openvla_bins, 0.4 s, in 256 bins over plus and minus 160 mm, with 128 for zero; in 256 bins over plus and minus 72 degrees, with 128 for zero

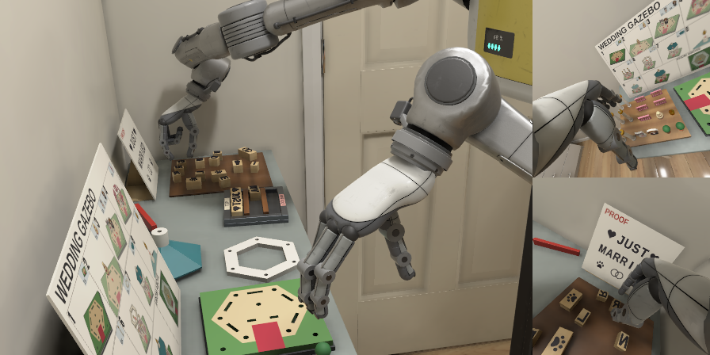R -217 -61 1514, 10 97 21, -98 13 -15, 17, tips 15 27 134, 17 74 136, 7 47 80, -11 43 71. L 103 116 677, 5 92 39, 91 -21 36, 104, tips 9 10 133, 25 -112 135, 6 -113 135, -11 -113 131. Base. Camera 596, -5 -92 -39

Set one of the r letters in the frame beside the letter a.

124 135 135 127 127 128 43 128 128 128 128 128 128 128 128 128 128 128 128 128 128 127 128 128 128 255 128 128 128 128 128 128 128 128 128 128 128 128 128 128 128
